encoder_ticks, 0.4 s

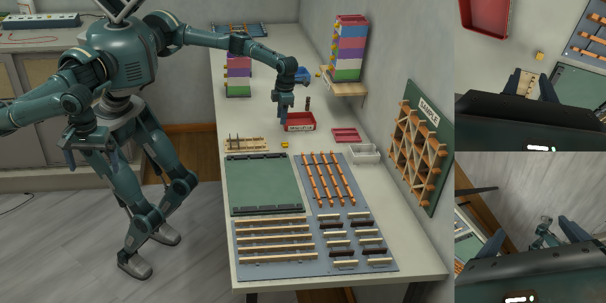R joints 108 90 -86 104 -85 111 -101, 344 -488 246, 0 0 -100, -90 -43 -1, 110. L joints 82 24 -76 58 80 -95 70, 599 191 116, -2 -2 -100, 62 -79 1, 38. Torso joints 361. Base. Camera 1127 -1093 960, -42 69 -59, 86 51 -1
3279,3074,1068,3227,1086,3312,901,110,2982,2323,1185,2703,2957,962,2848,38,361,0,0,2048

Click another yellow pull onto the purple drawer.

3276,3077,1065,3229,1085,3306,900,110,2969,2246,1157,2578,2929,1027,2745,38,364,0,0,2048
